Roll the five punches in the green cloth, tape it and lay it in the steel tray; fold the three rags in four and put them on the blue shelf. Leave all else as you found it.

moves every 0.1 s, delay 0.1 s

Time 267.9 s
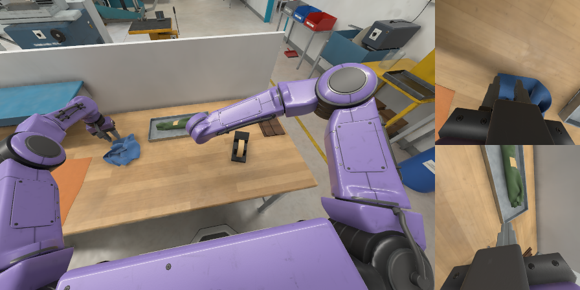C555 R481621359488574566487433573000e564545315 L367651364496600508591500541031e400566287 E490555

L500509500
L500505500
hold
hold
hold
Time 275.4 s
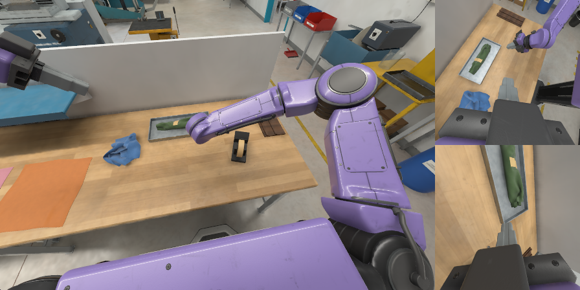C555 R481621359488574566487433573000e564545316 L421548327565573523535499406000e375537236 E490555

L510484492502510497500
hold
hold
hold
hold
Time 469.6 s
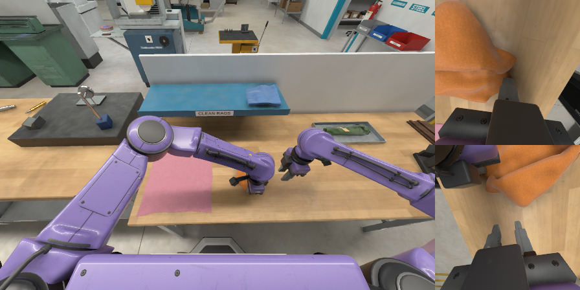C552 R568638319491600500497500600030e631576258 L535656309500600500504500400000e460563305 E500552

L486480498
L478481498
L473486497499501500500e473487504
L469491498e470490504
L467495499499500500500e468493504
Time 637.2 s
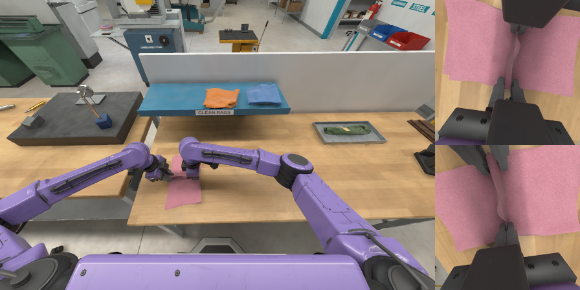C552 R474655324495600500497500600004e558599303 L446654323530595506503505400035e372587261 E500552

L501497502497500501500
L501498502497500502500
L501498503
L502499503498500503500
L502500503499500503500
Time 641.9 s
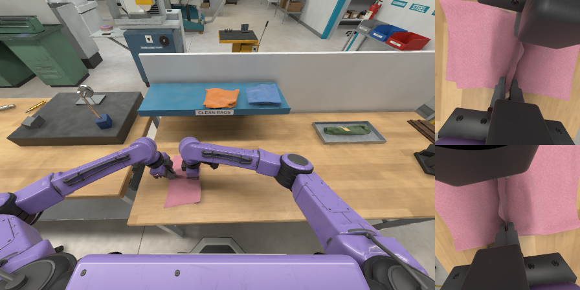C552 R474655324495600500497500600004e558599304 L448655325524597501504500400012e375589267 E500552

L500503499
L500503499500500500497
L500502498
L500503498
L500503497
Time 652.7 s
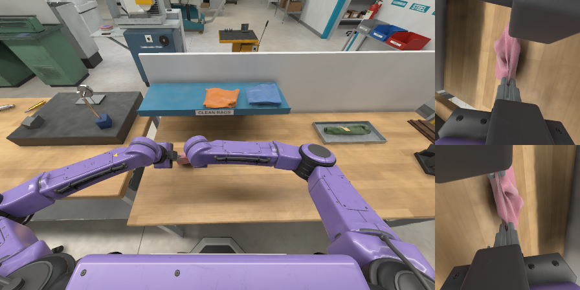C552 R483637337493588548497452588004e570592305 L456637336523586546503547412004e374586265 E500552

R504521477503500500500 L504520477504500500500e496505487
R504521478503500500500 L504520477503500500500e496507487
R504521478504500500500 L503521477503500500500
R504522478 L503521478504500500500
R504521479503500500500e502513495 L503521478504500500500
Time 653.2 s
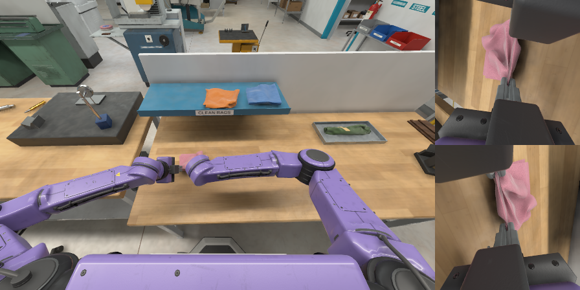C552 R484646328493585552497448585004e572596304 L458646326523583551503552415004e372588260 E500552

R503518482503500500500 L503518482
R503514486 L502514486502500500500
R502509491502500500500 L501508492
R501505495 L500504495501500500500
hold
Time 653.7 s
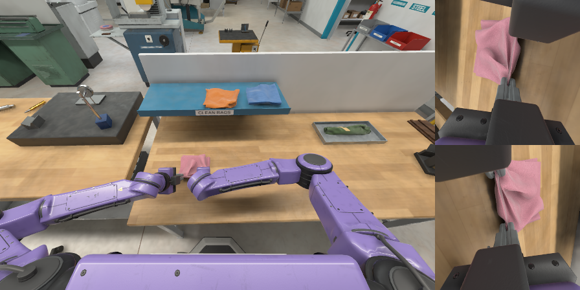C552 R485651323493584554497446584004e572599303 L458650322523582553503554416004e372589257 E500552

hold
L500500500
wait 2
R502490503501501500500 L501490504501501500500
R503479507502502500500 L503479508502502501500
R505464511503503500500e503485505 L505464514503502501500
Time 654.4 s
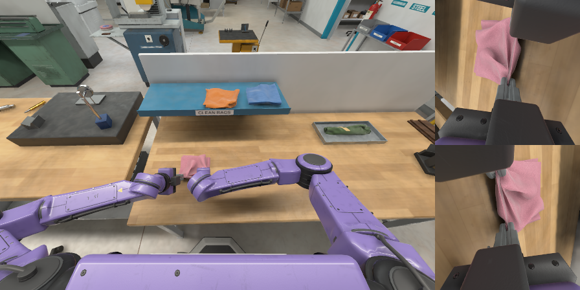C552 R485649324493583555498445584004e572598303 L459648323523581554502555416004e372589258 E500552

R507453515504504499500e503479507 L507454517504503500500
R508446517505504499500e503477507 L508446520505503500500
R509442518505504499500e504471508 L509443521505504500500
R509441517506505499500e502471507 L510441521506504500500
R510441518508505499500e502467507 L510441521508505500500
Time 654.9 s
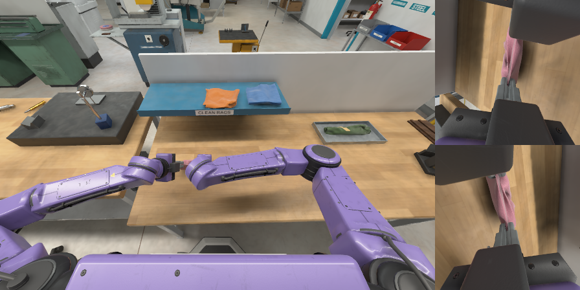C552 R488626330497580560502440580004e574588306 L462626331525578558498560420004e372585262 E500552

R510441518509505499500e502466506 L510441521509505499500
R510440518509505499500e502465505 L510441521509505499500
R510440518509504499500e503466503 L510440522509504499500
R510440519509504499500e503467502 L511440523509504499500
R510442520509504499500 L511441524509504500500
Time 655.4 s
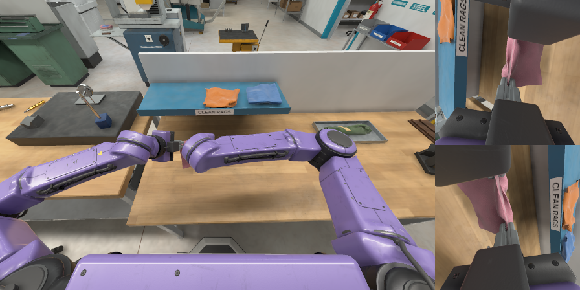C552 R492605337501573569505432573004e575575308 L466605339530571564494568427004e375581269 E500552

R511443521509505499500e501471500 L512442526509504499500
R511443523509505499500e501473499 L512443527510505499500e514492523
R511444525510505499500e501475498 L512443529510505498500e515495523
R511445526510505499500e499477498 L512445530510505498500
R511445527510505499500e498479498 L512444532510505498500
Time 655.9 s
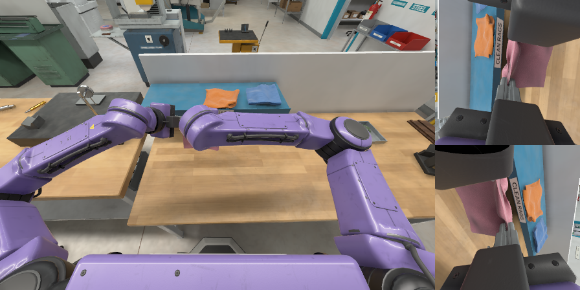C552 R496582347507563577509422562004e575565307 L471581351535561571490577437004e380578278 E500552

R511445527510505498500e499478497 L512445532510505498500
R511447527510505498500e498480497 L512447531510505499500
R510454523509504499500e497486498 L510454526509504499500
R508464518507503499500 L508464520507503499500
R505477511 L505477512
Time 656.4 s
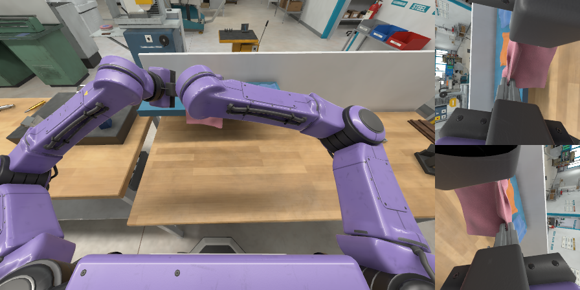C552 R500565356512555583511416554004e574558306 L474564361540554574488583446004e386574286 E500552

L503488506503501499500
L501495502
hold
hold
hold
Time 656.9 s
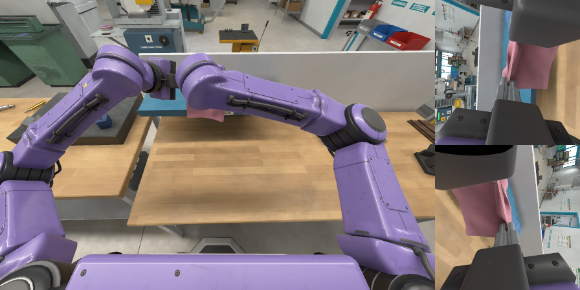C552 R500562357513553584511415552004e574557306 L475561363541551575488585448004e387574287 E500552

B500500501
B500500509
B500500526
L498500499 B500500545
R497500499 B500500557
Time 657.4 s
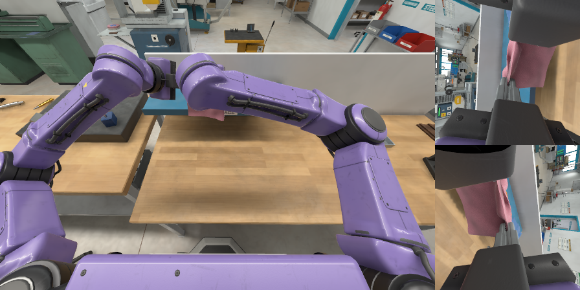C552 R500562357513553584511415552004e575557304 L475561362541552575488585448004e388574290 E500552

R496500499 L496500499 B500500561
B500500556
B500500544
B500500525
R503500500
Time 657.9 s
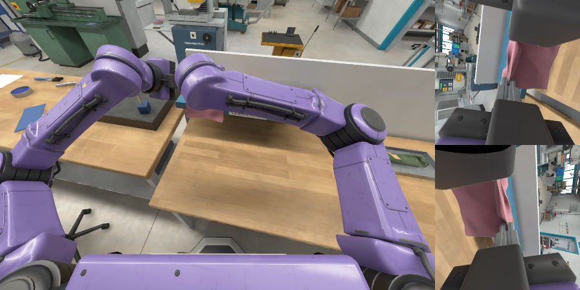C552 R500562357513553584511415552004e574557306 L475561363541551575489585448004e388574287 E500552

R504500501 L503500501
hold
hold
hold
hold
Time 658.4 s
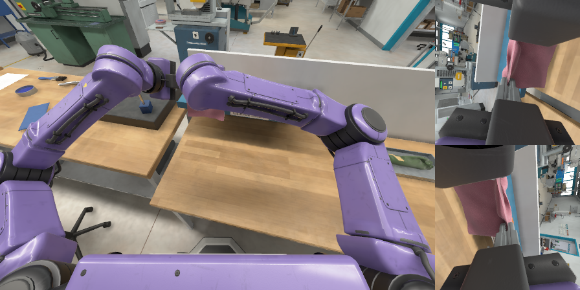C552 R500562357513553584511415552004e574557306 L475561363541551575488585448004e387574287 E500552

hold
hold
hold
hold
hold
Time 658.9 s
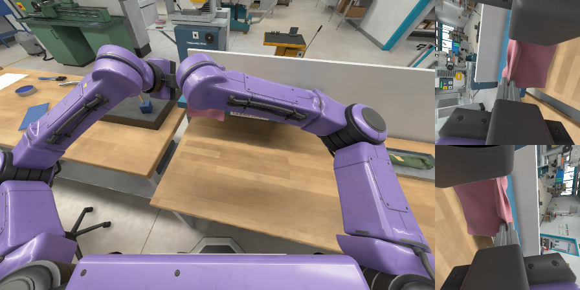C552 R500562357513553584511415552004e574557306 L475561363541551575488585448004e387574287 E500552

hold
hold
hold
hold
hold
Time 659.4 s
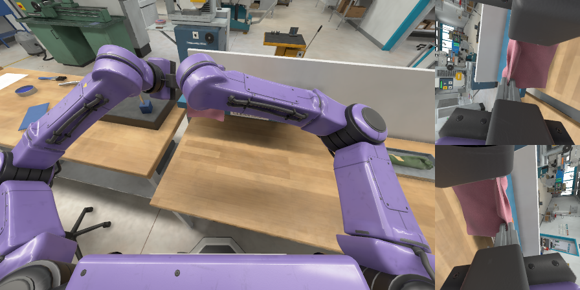C552 R500562357513553584511415552004e574557306 L475561363541551575488585448004e387574287 E500552

hold
hold
hold
hold
hold
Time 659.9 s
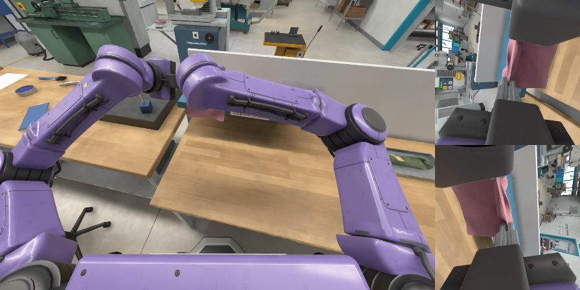C552 R500562357513553584511415552004e574557306 L475561363541551575488585448004e387574287 E500552

hold
hold
hold
hold
R502497508502500500500 L502497508502500500500
R504495518503500499500 L504494518503500499500
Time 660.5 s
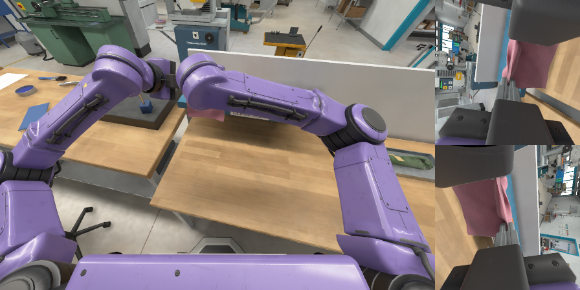C552 R500561358513552584511415551004e574557306 L475561363541551575488585449004e388574287 E500552

R507491532506500499500e500510502 L507491532506500498500
R509488543508500498500e500511502 L509488543508500498500
R511487549509500498500e499510502 L510487549509499498500
R512487552510500498500e500506501 L510487552510499498500
R512488552509499498500e499504501 L510488552509499498500
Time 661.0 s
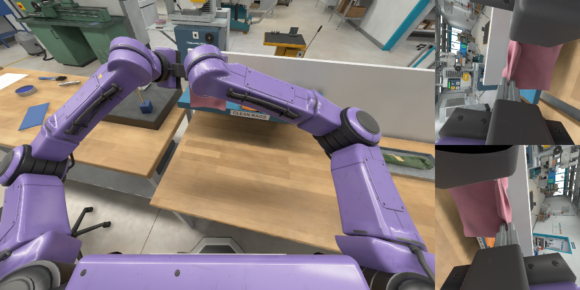C552 R504557373514545588509411544004e573560307 L478557378542544580490589456004e395574294 E500552

R512491553509499498500e498502501 L510491553509499498500
R512494553507499499500e497502501 L511494553507500498500
R512498553506499499500e495500501 L511498554506500498500
R512500553505500499500e492501501 L511500554505500499500
R512501553505500499500 L511501553505499499500
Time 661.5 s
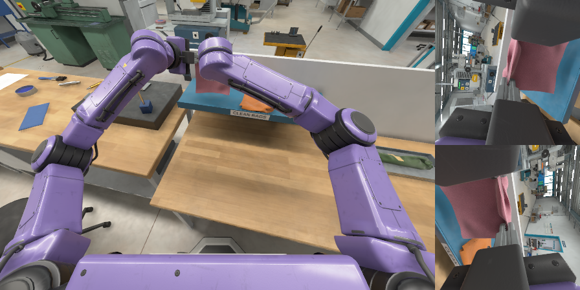C552 R508555394515537592508407536004e571560307 L482555399543536583492593464004e407575301 E500552

R512502553505500499500 L511502553505499499500e538496515
R512503553505499499500 L511503552505499499500e542495515
R512506552504499499500 L511506552e545493513
R512509551504499499500 L511509552504499499500
R511514550 L511514551
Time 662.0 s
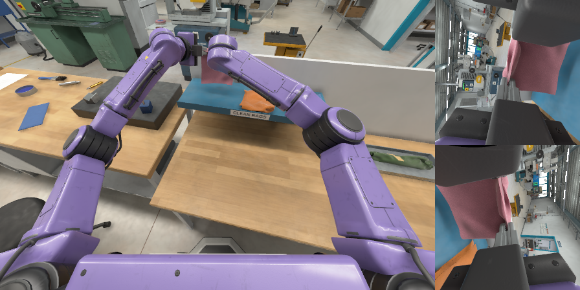C552 R512557414515532593507405532004e564560308 L487557420543532584493595468004e423572307 E500552

R511518548 L510518548
R509517540 L507516540
R507514530 L505513528
R505508517 L503508514
R503503508 Le530483494
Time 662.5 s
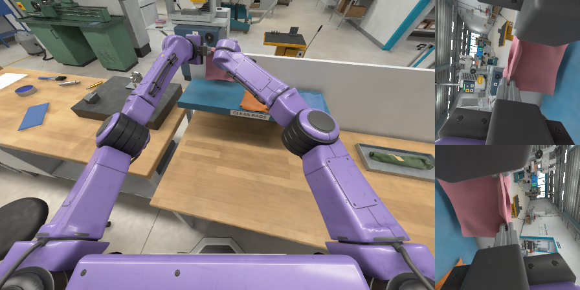C552 R516564430515531594506405530004e550561307 L490562434543530585494595470004e447563307 E500552

Le515490496
L499500501500500500500e511493496
L499500501
hold
hold
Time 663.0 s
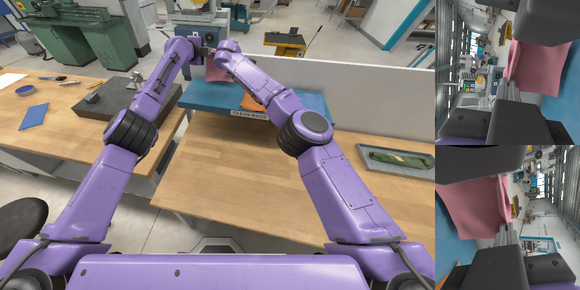C552 R516564430515531594506405530004e549561307 L490563435543530585494595470004e451561307 E500552

hold
hold
hold
hold
hold
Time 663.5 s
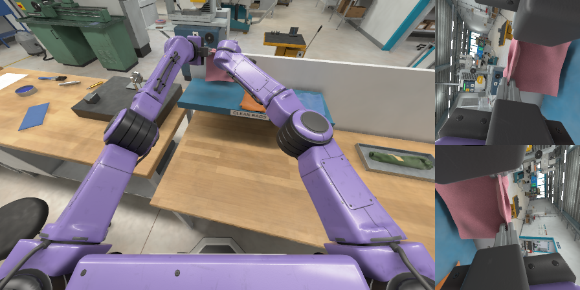C552 R516564430515531594506405530004e549561307 L490563435543530585494595470004e451560307 E500552

hold
hold
hold
hold
hold
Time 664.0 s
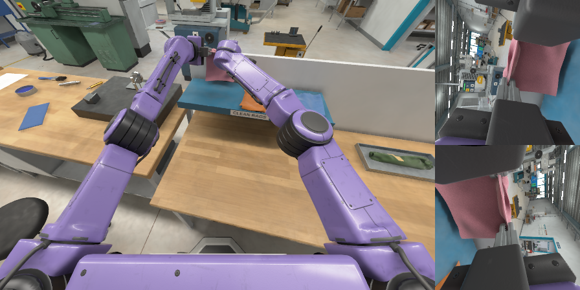C552 R516564430515531594506405530004e549561307 L490563435543530585494595470004e451560307 E500552

hold
hold
hold
hold
hold
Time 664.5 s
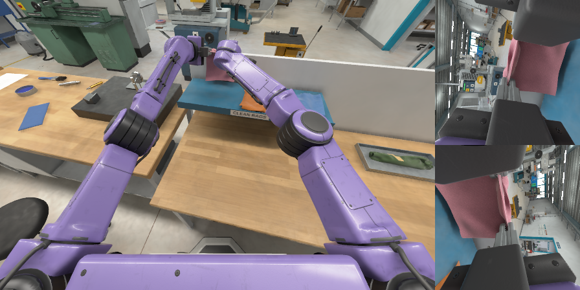C552 R516564430515531594506405530004e549561307 L490563435543530585494595470004e451560307 E500552

hold
hold
hold
hold
hold
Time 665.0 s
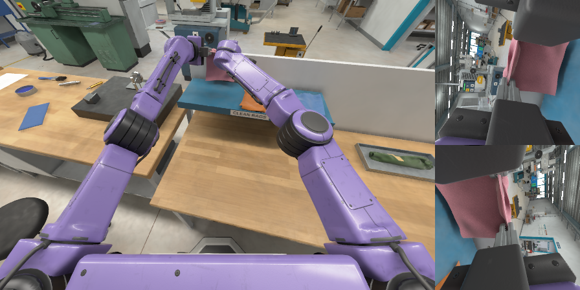C552 R516564430515531594506405530004e549561307 L490563435543530585494595470004e451560307 E500552

hold
hold
R500504498 L499503500e487510503
R499509495e512507503 L498509497e471521506
R498514489 L497515492
R497517483 L497521485
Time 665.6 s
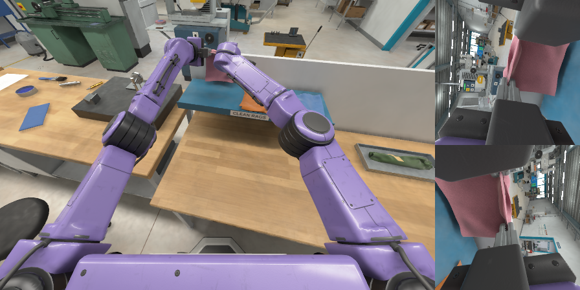C552 R515566429514531594506405530004e552562307 L489564434542530586494595470004e444565308 E500552

R496516478 L496521478
R496513474 L495518473
R495512471e527510502 L495515470
R495512471e524511501 L494515469
R495514472 L494516471
